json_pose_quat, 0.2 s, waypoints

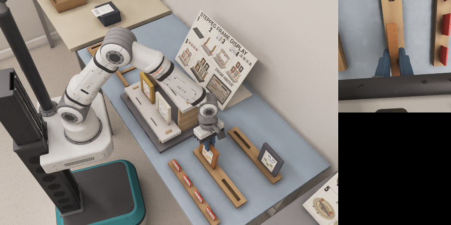R 541 -261 127, 6 -20 -98, -96 -28 0, 14. Base. Camera 205 -872 1252, 16 58 -80, 96 -27 0
{"arm": {"position": [0.541, -0.261, 0.127], "rotation": [0.062, 0.795, -0.598, 0.082], "gripper": 0.014}, "base": [0.000, 0.000, 0.000]}

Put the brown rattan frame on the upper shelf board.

{"arm": {"position": [0.538, -0.259, 0.162], "rotation": [0.065, 0.795, -0.596, 0.087], "gripper": 0.000}}
